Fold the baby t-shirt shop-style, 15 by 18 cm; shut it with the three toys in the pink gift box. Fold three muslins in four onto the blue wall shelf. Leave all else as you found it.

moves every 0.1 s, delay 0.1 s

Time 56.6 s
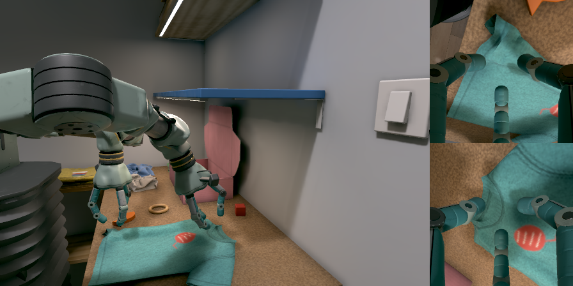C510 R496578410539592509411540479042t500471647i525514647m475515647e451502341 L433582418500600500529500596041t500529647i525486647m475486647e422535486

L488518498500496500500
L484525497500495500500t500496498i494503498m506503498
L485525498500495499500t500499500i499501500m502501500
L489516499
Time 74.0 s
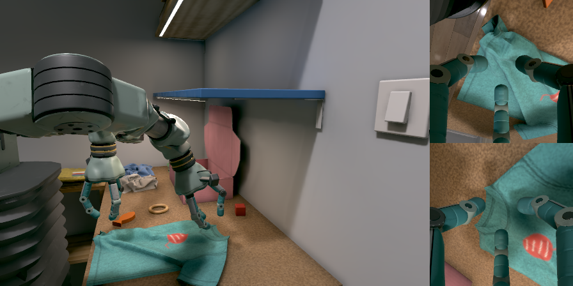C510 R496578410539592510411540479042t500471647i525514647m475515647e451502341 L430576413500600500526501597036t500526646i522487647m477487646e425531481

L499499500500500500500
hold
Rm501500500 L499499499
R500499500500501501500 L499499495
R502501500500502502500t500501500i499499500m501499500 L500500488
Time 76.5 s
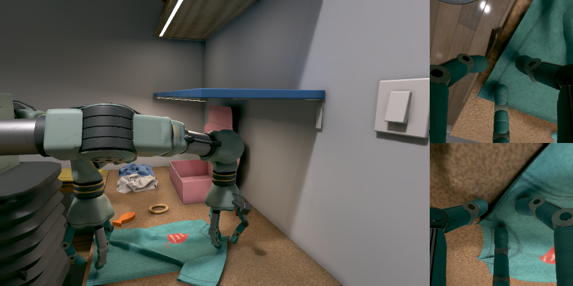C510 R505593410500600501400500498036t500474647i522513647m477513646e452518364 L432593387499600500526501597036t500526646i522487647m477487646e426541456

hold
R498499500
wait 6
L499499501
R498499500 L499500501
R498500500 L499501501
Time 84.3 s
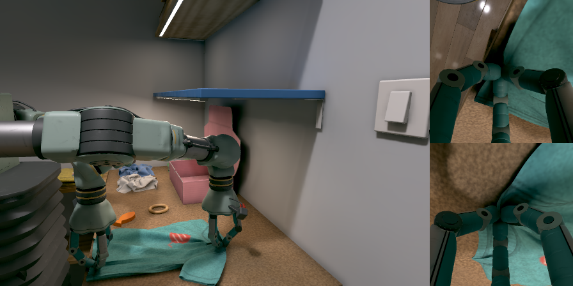C510 R503596410500600501400500498002t500490644i507503643m492503643e452519363 L432596387499600500526501597000t500507643i507496643m494495643e426543457

R499495495502500496500 L500494498498500499500
R500490493504500493500 L500490497496500499500
R500485492506500491500i478488483 L500486495495500499500
R499483492508500490500 L499484495495500498500
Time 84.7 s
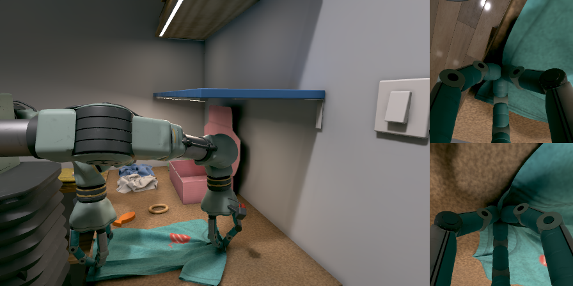C510 R504594408505600503400505498002t500490644i507503643m492503643e453517357 L433594387500600497526503597000t500507643i507496643m494495643e426543457

R500483492509500491500 L499483494495500498500
R501485490509500492500 L500484494494500498500
R502486490509500493500 L501486493494500499500
R502486489510500493500 L501487492494500499500
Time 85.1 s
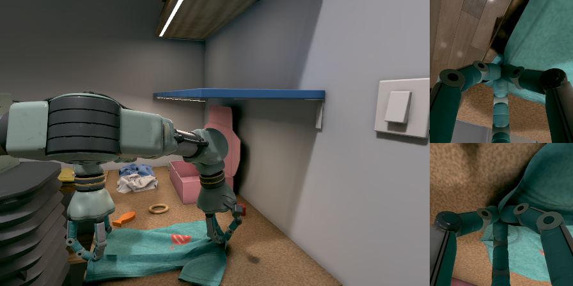C510 R505589405517598514401517499002t500490644i507503643m492503643e453514342 L433588384502599490526509596000t500507643i507496643m494495643e426542458

R502486488511500493500 L502488490493500498500
R503487486512500494500 L502488489493500498500
R503489486513499494500 L502488489493500498500
R503489486513499495500 L502488488493500498500
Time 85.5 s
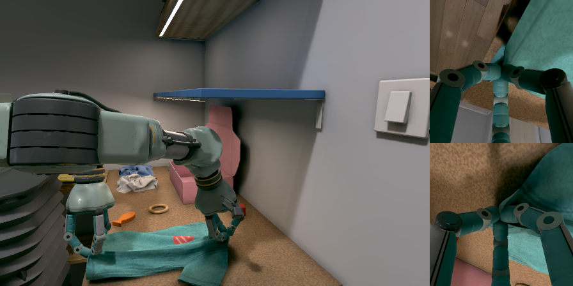C510 R506584401526593528403526502002t500490644i507503643m492503643e450514328 L434584380504598482526517595000t500507643i507496643m494495643e426542458

R503489485513499496500 L503488487493500498500e500500498
R504488485512499497500 L503488487493500498500e501495499
R504486485512498497500 L503486488493500498500
R504485485512498498500 L503485488493500499500
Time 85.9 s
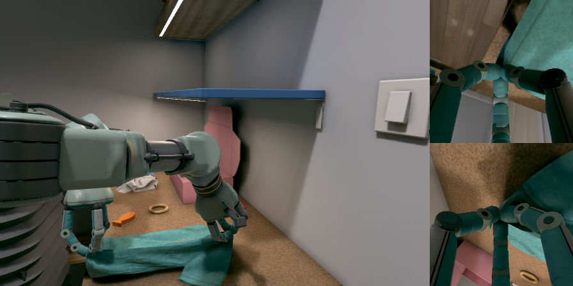C510 R508580395530585543405531506001t500490644i507503643m492503643e446518316 L436580375507596473527524593000t500507643i507496643m494495643e426542458

R504484484511498500500 L503483487493500499500
R504482484511498502500 L503482487494500499500
R504479484511498502500 L503480487494500498500
R504478484511497502500 L503478486493500498500
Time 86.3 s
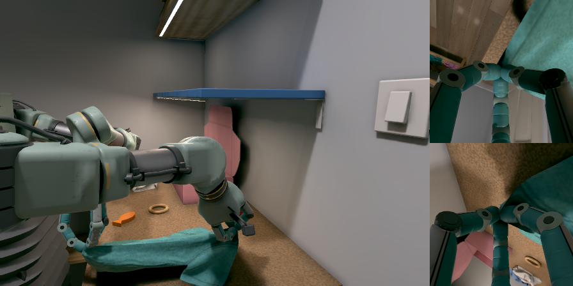C510 R510574389529577556405530508001t500491644i507503643m492504643e442521307 L438574369508593465527532591000t500507643i507496643m494495643e426541456

R504476483511497502500 L504475485493500498500
R505474483511497502500 L504474486493500498500
R505473483511498502500 L504473486494500498500
R504472484510498501500 L504472486494500498500e502488492
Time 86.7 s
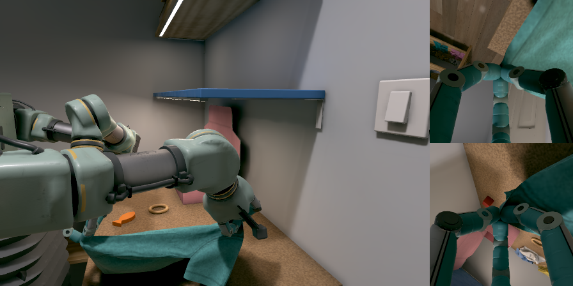C510 R512565383525569568404526509001t500491644i507503643m492504643e439523302 L440565363510590457528539588000t500507643i507496643m494495643e427539453

R504471485509498501500 L504471486494500499500e503481493
R503471486508498501500 L503471488494500499500
R503471487506499501500 L503471489495500499500
R503472488504499501500 L503472490496500499500
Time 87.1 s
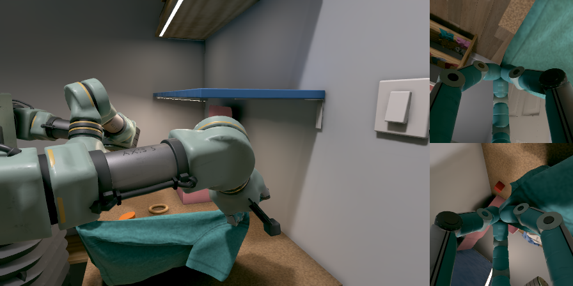C510 R515554376521559577403523509001t500491644i507503643m492504643e438522300 L442553357511586449528546584000t500507643i507496643m494495643e428531450

R503472489503499501500 L502472490496500499500
R503472489503499501500 L502472491496500499500
R502471490 L502472492496500498500
R502471490502499501500 L502472492497500499500
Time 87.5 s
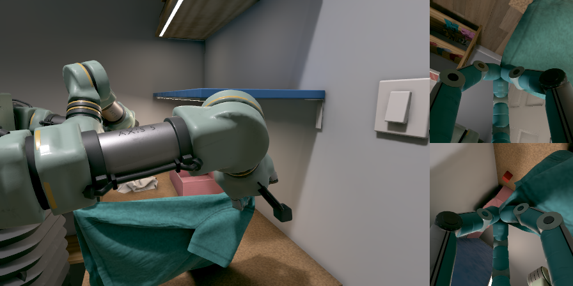C510 R516545372520557580403521509001t500491644i507503643m492504643e438519300 L443544353512583446529549582000t500507643i507496643m494495643e428527447

R502471491 L502471492497500499500e500480493
R502471492502499501500 L502470493497500499500
R502470493 L502470493497500499500e499475494
R502470493501500501500 L501471494497500499500
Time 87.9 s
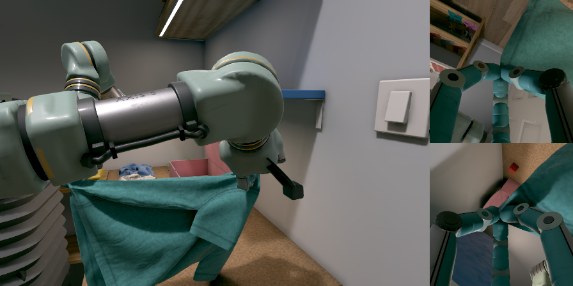C510 R517534368518555582402520508001t500491644i507503643m492504643e439514302 L445534350513581443529552580000t500507643i507496643m494495643e428519445

R501472494500500501500 L501472495
R500475495500499501500 L501475496498500499500
R500482497 L500482497
R500488498 L500488499
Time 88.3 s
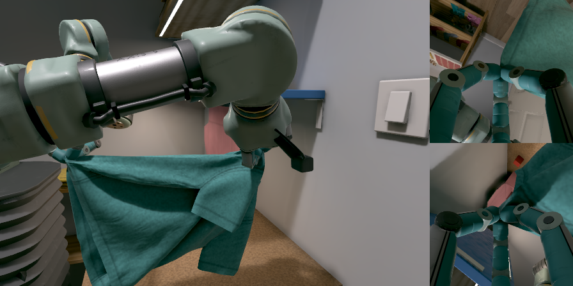C510 R519523365517554582402518508001t500491644i507503643m492504643e441507306 L446523347514579440530554579000t500507643i507496643m494495643e427510442

R499493500 L499494500
hold
hold
hold
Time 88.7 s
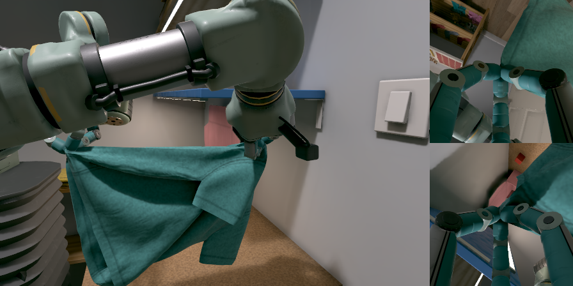C510 R519521365517555582402518508001t500491644i507503643m492504643e441506307 L446521347514579440530554578000t500507643i507496643m494495643e427509442

hold
hold
R497499502
hold
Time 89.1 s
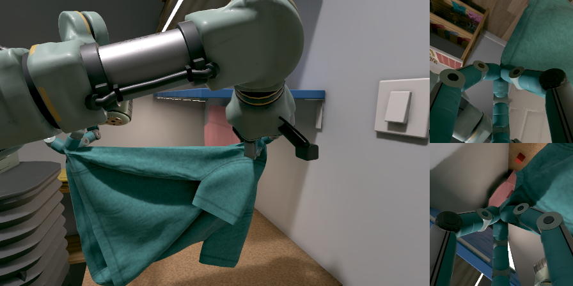C510 R519521365517554582402518508001t500491644i507503643m492504643e441506307 L446521347514579440530554578000t500507643i507496643m494495643e427510442

hold
hold
hold
hold
L498498501
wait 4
R498501502 L499501501
R498504502500501499500 L499504501501500501500
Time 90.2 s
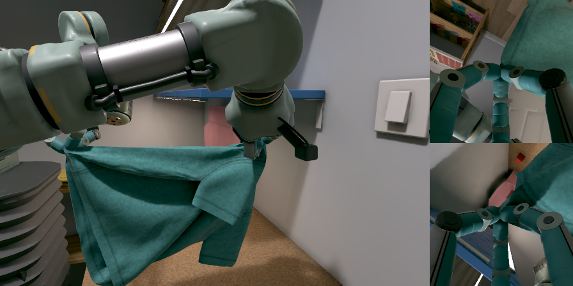C510 R519521365517554582402518508001t500491644i507503643m492504643e441506307 L446521347514579440530554578000t500507643i507496643m494495643e427509442

R498509502501501498500 L498510501502500501500
R499513502501501497500 L498514502503500501500
R498516505501501497500 L497516505503500500500
R496516509501502497500 L497516510503500501500
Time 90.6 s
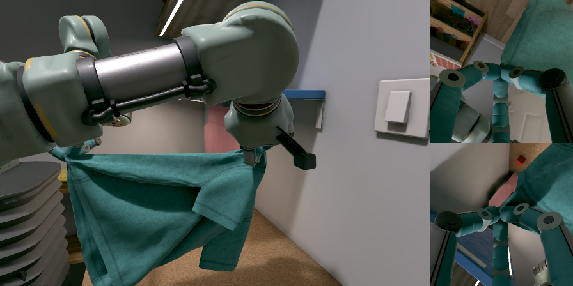C510 R519524365518553582402520509001t500491644i507503643m492504643e440509305 L446524347513580442530553580000t500507643i507496643m494495643e427511442

R494515515501502497500 L495515516503500501500
R493514520501502497500 L494514520504500501500
R493514522 L493514521504500500500
R493514521501501498500 L494515520504500501500
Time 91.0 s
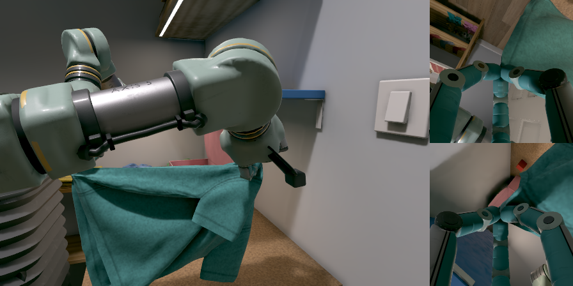C510 R518531370522552583404524511001t500491644i507503643m492504643e438515301 L445531352513583445529550582000t500507643i507496643m494495643e428514446

R493515520501501497500 L494515519503500501500
R494515519501501497500 L495514518504500501500
R494515518500502497500 L494514518504501501500
R494514518500502497500 L494514518504500501500
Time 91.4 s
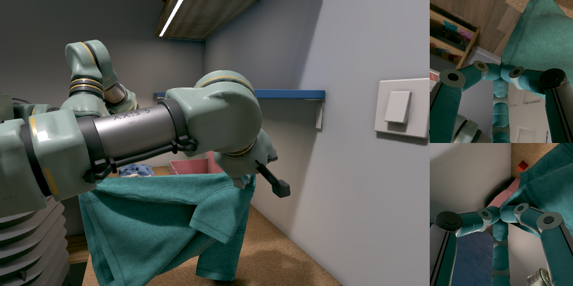C510 R516537378525550583404527513001t500491644i507503643m492504643e438519300 L443537359512585449528546584000t500507643i507496643m494495643e429517452

R494514518500502497500 L494515518504500501500
R494515519499501497500e503506504 L495515518504500501500
R494515519499501498500 L495515518504500501500
R494514519499501498500 L495515518504500501500
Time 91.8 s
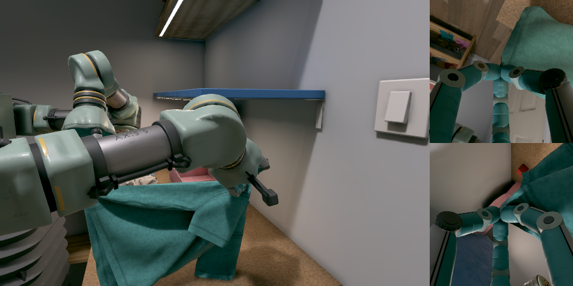C510 R515544384529550582406530515001t500491644i507503643m492504643e438522300 L441543366511588454528542586000t500507643i507496643m494495643e429519457

R494514518499502498500 L494514518503500501500
R494515518498502498500 L494515518503500501500
R494515518497502498500 L494515518503500501500
R494515519497501497500 L494515518504500500500
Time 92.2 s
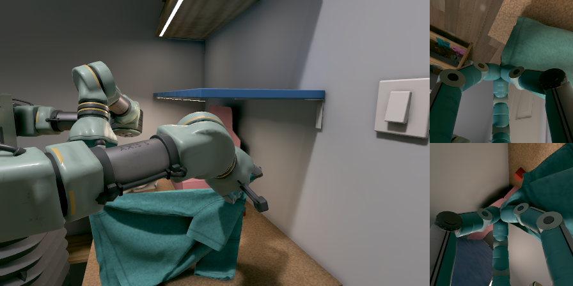C510 R513550391532550580407533516001t500491644i507503643m492504643e438524301 L440550373510590458527538588000t500507643i507496643m494495643e428522463

R494514519496502497500 L495515518504500501500
R494515518495502498500 L495515517504500501500
R494514518494503498500 L495516517503500501500
R494515518493503497500 L494516517503501500500
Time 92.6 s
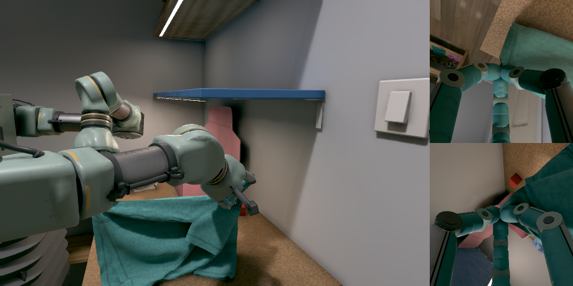C510 R512556398535553577408537517001t500491644i507503643m492504643e440524303 L438556380509592462527534590000t500507643i507496643m494495643e428525468

R494514519492503497500 L495515518503500501500
R494514518492503497500 L494515518503500501500
R494515519492503498500 L495516518503500501500
R494516518491503498500 L495516517503500500500
